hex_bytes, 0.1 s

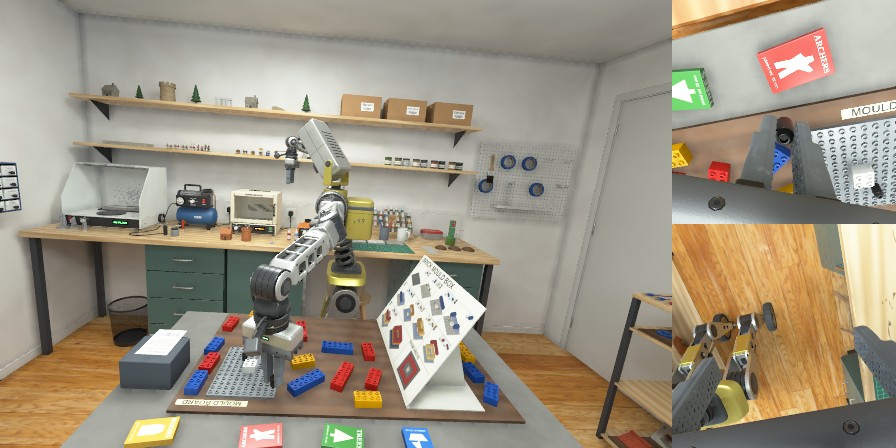R -244 96 1684, 0 100 0, 2 0 100, 110. L -95 426 550, 4 100 8, -92 0 40, 14. Base. Camera 1379, 1 18 98, 100 -7 0

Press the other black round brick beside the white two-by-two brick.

8008008008008008000007BF84E82D807800855FF1800800800
